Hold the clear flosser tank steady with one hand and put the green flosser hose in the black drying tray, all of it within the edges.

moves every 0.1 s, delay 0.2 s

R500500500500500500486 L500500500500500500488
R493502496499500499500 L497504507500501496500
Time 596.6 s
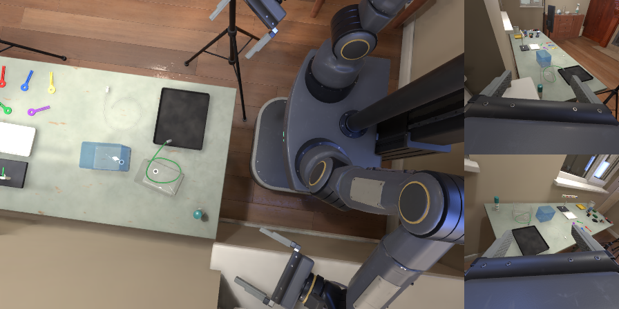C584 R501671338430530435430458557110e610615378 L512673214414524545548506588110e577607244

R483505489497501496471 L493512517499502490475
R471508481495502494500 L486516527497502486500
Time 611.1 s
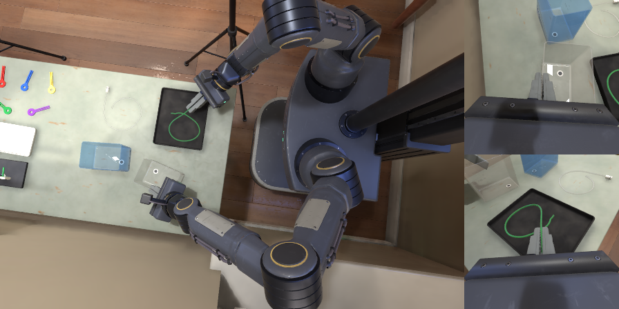C584 R469737312430554454445500583008e530630328 L442730249440575527541500591002e527628215

R504477504
R508467509
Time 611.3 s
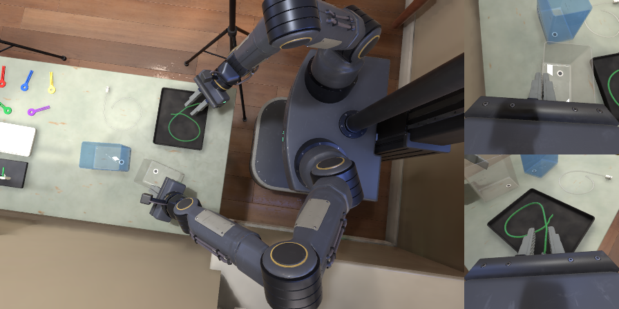C584 R469736312430554454445500583024e530630328 L442730249440575527541500591002e527628215

R512464514500500500518e532472525 L501499500500500500534
R515469517
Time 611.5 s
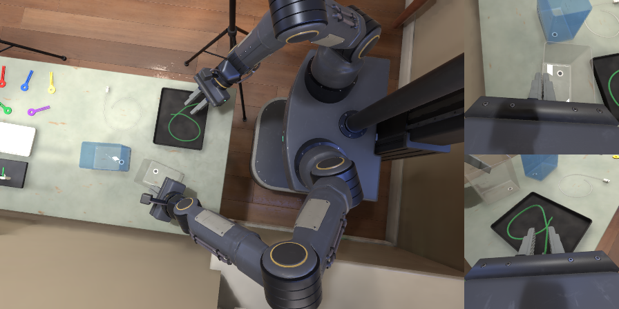C584 R470732313430554454445500583024e534626331 L442730249440575527541500591002e527628215

R516475518500500500536
R515482517 L501499501
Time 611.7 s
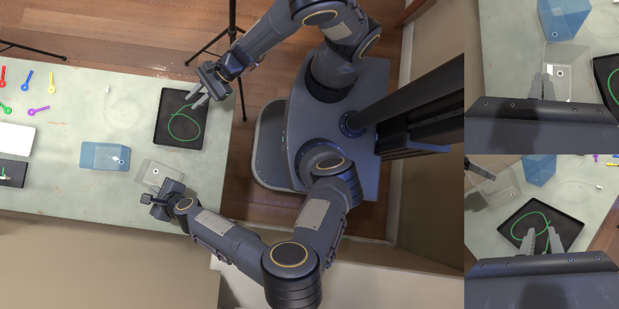C584 R472724315430554454445500583024e541620336 L442730249440575527541500591002e527628215

R512486514 L501498501
R507493508 L502491500
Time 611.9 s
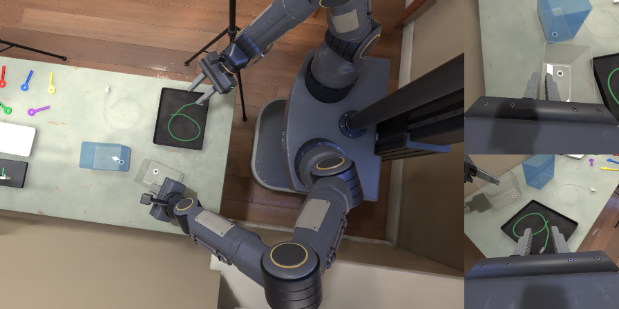C584 R475719319430554454445500583043e547615342 L442730249440575527541500591020e527628215

L503482499
L506474498
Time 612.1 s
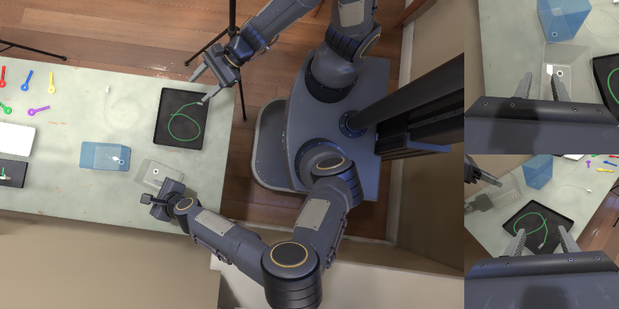C584 R478715323430554454445500583060e552613347 L443730249440576527541500591036e528627215

R501499501 L510471497
L513473496
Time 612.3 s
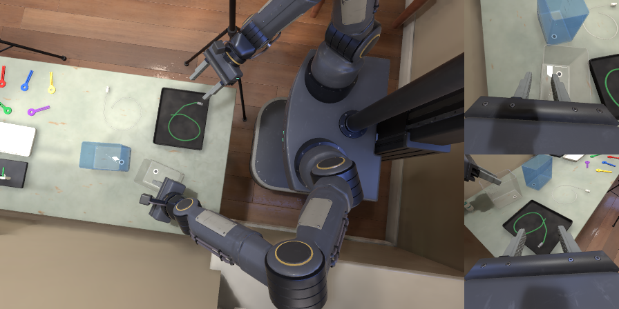C584 R478715323430554454445500583060e552612348 L443726249440575527541500591036e530626216

L514479495
R501500500 L513484495
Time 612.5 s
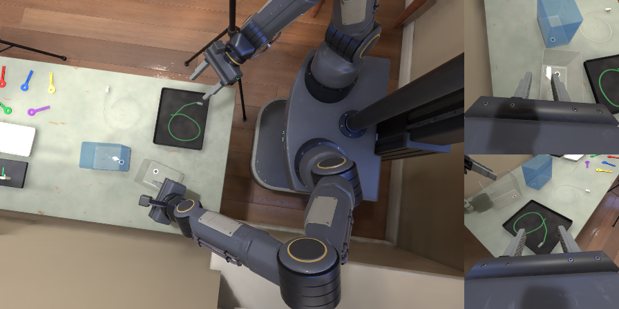C584 R478715323430554454445500583060e552612348 L445720248440575527541500591036e535622218

L512487495
L507493497
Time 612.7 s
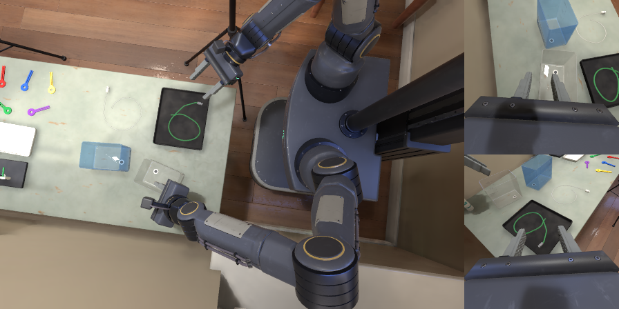C584 R478715323430554454445500583060e552612348 L448715247440575527540500591036e542618219

L503497499
hold
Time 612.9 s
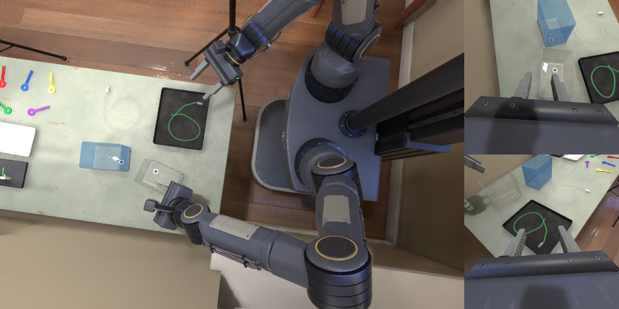C584 R478715323430554454445500583060e552612348 L450713246440575527541500591036e544617219

hold
hold
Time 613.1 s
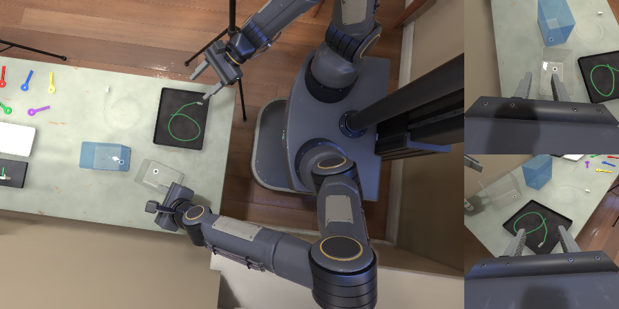C584 R478715323430554454445500583060e552612348 L450713246440575527541500591036e544617219

hold
hold
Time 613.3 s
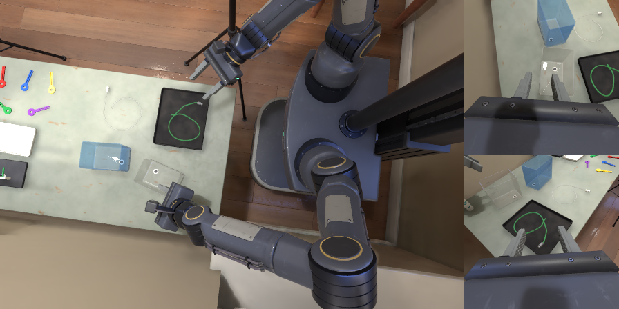C584 R478715323430554454445500583060e552612348 L450713246440575527541500591036e544617219

hold
hold
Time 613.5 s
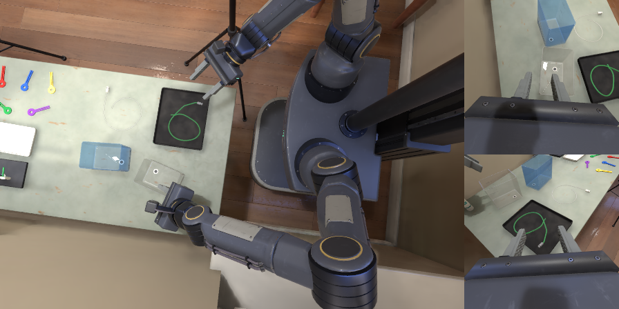C584 R478715323430554454445500583060e552612348 L450713246440575527541500591036e544617219

hold
hold
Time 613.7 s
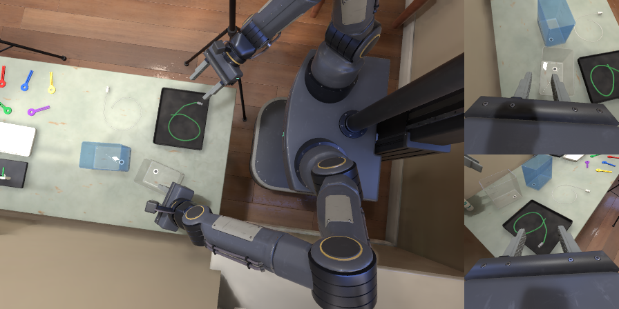C584 R478715323430554454445500583060e552612348 L450713246440575527541500591036e544617219

hold
hold
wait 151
done
